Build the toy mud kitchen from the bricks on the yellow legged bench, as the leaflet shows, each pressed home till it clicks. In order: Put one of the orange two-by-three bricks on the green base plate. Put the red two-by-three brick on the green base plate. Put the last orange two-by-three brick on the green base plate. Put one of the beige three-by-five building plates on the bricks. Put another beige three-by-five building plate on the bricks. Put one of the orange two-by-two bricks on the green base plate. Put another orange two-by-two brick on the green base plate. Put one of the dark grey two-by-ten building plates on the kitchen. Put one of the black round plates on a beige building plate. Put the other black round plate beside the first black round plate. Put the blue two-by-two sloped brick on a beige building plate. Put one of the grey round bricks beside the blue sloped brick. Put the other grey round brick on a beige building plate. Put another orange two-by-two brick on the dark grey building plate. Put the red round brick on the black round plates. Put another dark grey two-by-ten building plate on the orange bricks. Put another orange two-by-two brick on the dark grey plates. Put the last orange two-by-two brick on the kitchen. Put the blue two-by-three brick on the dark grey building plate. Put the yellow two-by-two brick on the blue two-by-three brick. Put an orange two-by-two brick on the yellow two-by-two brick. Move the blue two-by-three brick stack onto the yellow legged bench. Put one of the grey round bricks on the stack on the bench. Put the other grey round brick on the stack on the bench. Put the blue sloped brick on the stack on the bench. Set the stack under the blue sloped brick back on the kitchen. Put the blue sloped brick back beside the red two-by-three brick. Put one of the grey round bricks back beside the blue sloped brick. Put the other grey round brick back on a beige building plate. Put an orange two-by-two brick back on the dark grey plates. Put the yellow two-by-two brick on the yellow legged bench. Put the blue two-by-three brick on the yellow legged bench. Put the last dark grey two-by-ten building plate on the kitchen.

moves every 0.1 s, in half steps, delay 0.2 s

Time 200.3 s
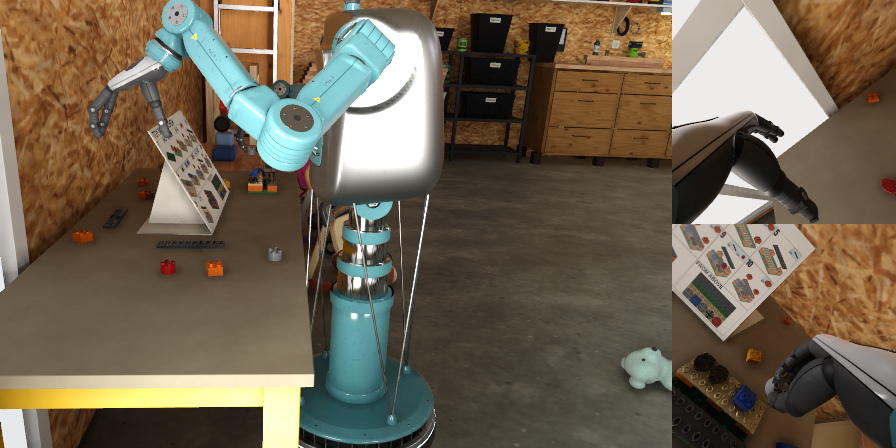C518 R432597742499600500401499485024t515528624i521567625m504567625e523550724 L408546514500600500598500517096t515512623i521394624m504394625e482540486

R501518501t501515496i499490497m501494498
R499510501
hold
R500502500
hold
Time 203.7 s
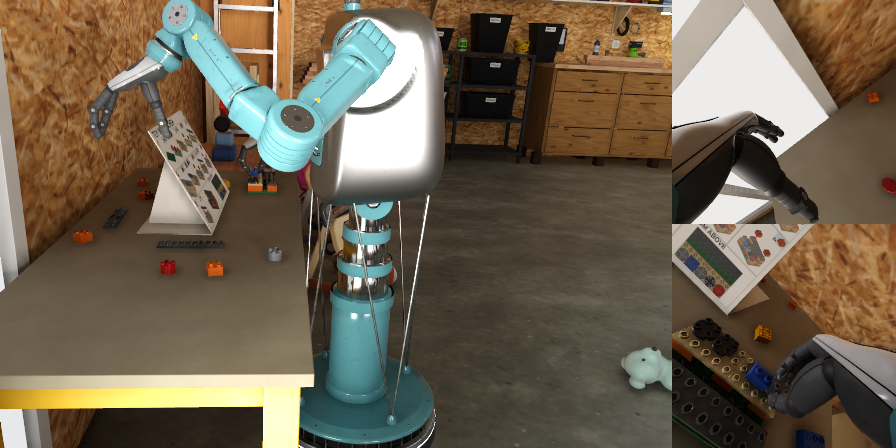C518 R432614745499600501401499488023t514527624i521566625m504566625e520555721 L409546513500600500598500517096t515512623i521394624m504394625e482540486

Rt500499500i500501500m501502500
Rt500499499i500502499m500502500
Rt500498500i500502500m500502500
Rt500493500i500507500m500506500
R500498500t501495500
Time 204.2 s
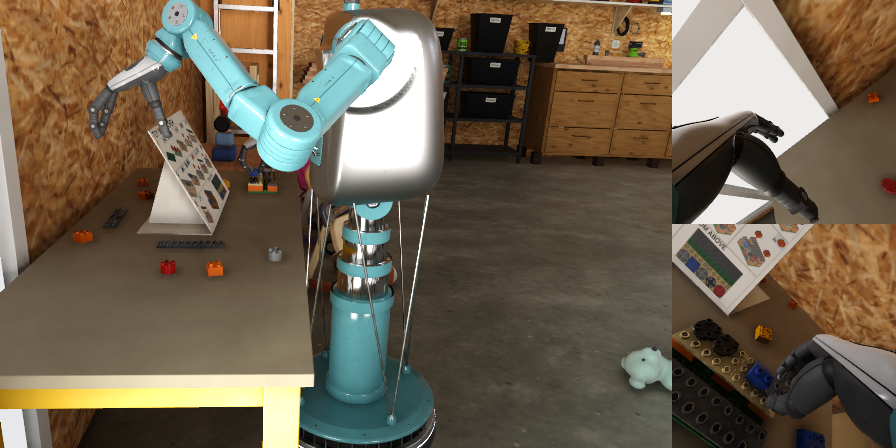C518 R433613745499600501401499488029t514525624i521568625m504569625e521555721 L408546514500600500598500517096t515512623i521394624m504394625e482540486

R500480500i500504500
R502462493500498500500t501498500i500502500m500502500
R507460464500488500500t500496500i500504500m500504500
R514468430500476500500
R518480407500470500500
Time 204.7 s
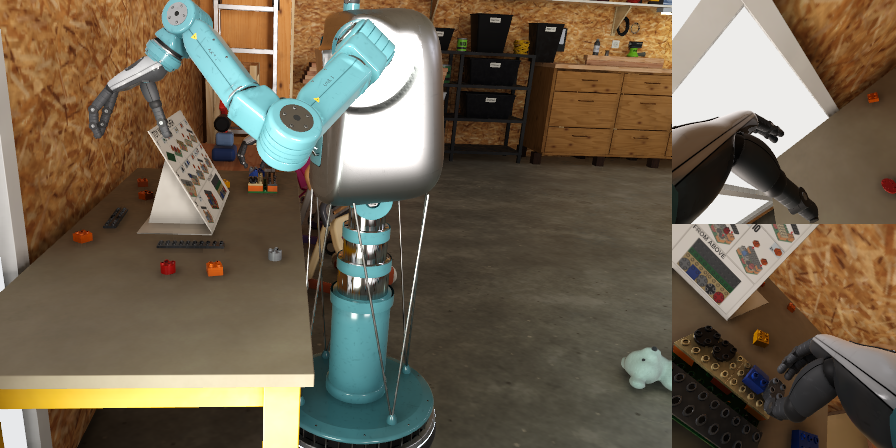C518 R433608744499600501401499487041t515519624i521575625m504575625e522554721 L408546514500600500598500517096t515512623i521394624m504394625e482540486

R520492398499466499500
R522498393499464499500
R523500392499464499500
R523500392497466500500
R523500395497466500500
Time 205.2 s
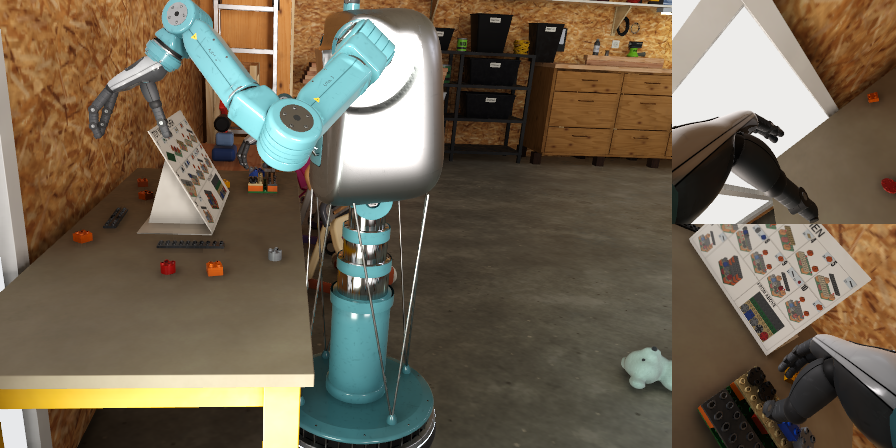C518 R438605718499600501409500459047t515516624i522578625m504578625e529553720 L408546514500600500598500517096t515512623i521394624m504394625e482540486

R522500393500464500500
R522500393500464500500
R522500393497466500500
R523500395497466500500
R522500393499464499500e475520496
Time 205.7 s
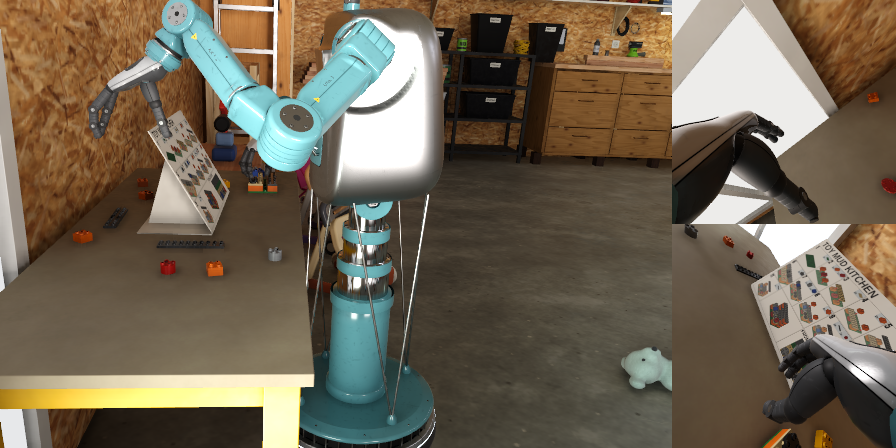C518 R444605690499600501427500432047t515516624i522578625m504578625e531553719 L408546514500600500598500517096t515512623i521394624m504394625e482540486

R522500393500464500500
R520500395500466500500
R523500395499466499500
R523500395499464499500e452540474
R522500393497464500500e451546461
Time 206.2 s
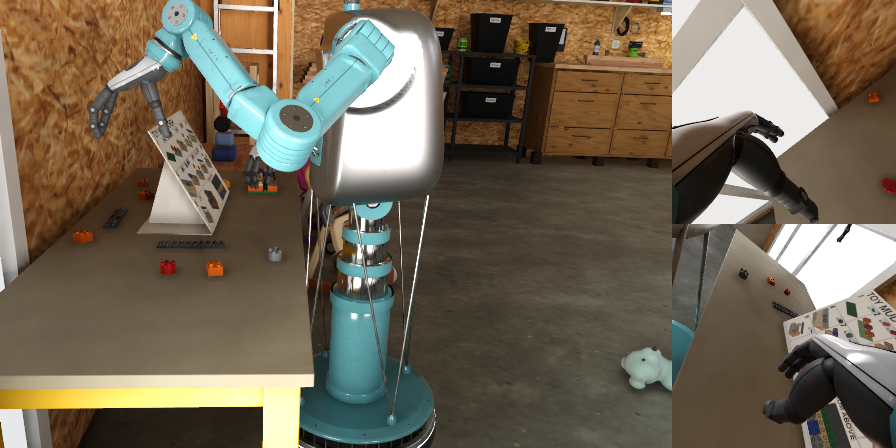C518 R450605662499600501452501413047t515516624i522578625m504578625e523558717 L408546514500600500598500517096t515512623i521394624m504394625e482540486

R522498393497466500500e448548452
R522498393500466500500e446548444
R522500393500466500500e443546435
R522500393499464499500e445542428
R523500395499464499500e447538424
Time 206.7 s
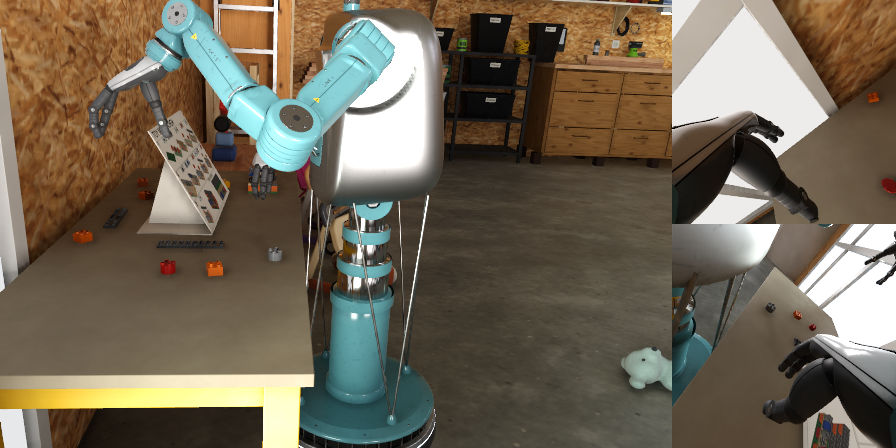C518 R456605633499600501482501402047t515516624i522578625m504578625e510570707 L408546514500600499598500517096t515512623i521394624m504394625e482540486

R523500395499466499500e447532418
R522500393499466499500e448526414
R522498393497466500500e450518410
R522498393499466501500e441506418
R522500393500466500500e433496421
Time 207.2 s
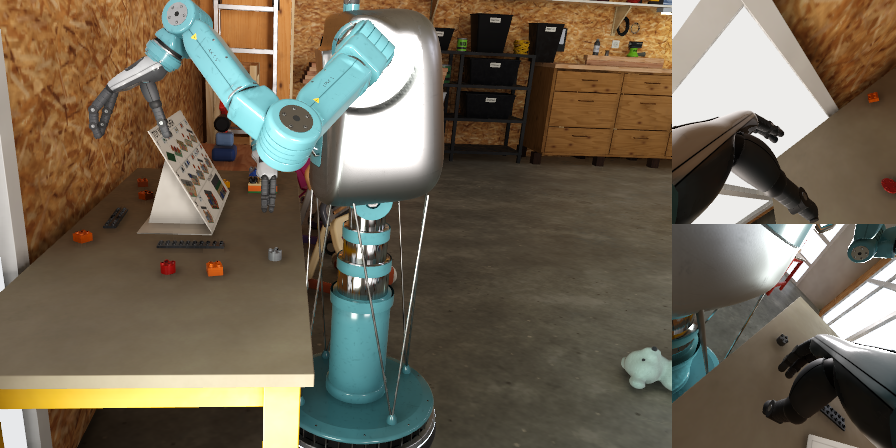C518 R461605605500600500514500401047t515516624i522578625m504578625e495579685 L408546514500600499598500517096t515512623i521394624m504394625e482540486

R523502395500464500500
R523506395499466499500
R521514399499468499500
R519522409497470500500e456476426
R513530437497478500500e454476458
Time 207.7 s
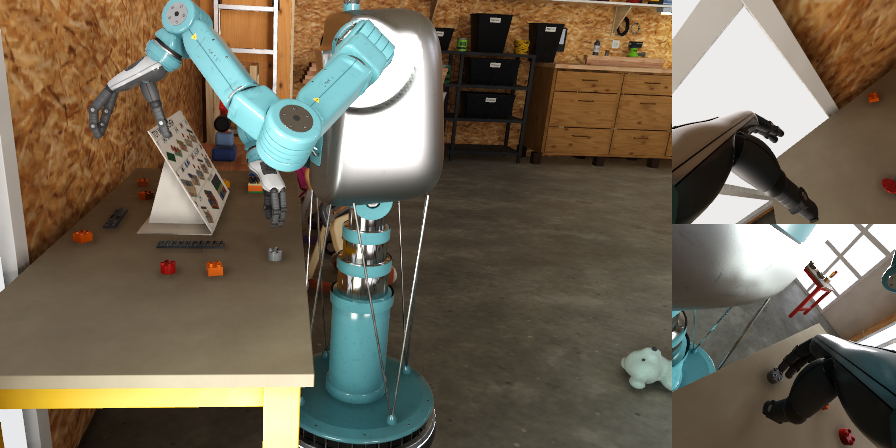C518 R467606577500600501544501410047t515516624i522578625m504578625e480578662 L408546514500600499598500517096t515512623i521394624m504394625e482540486

R506532468497486500500e465482483
R502522490e485492498
hold
R500502500
hold
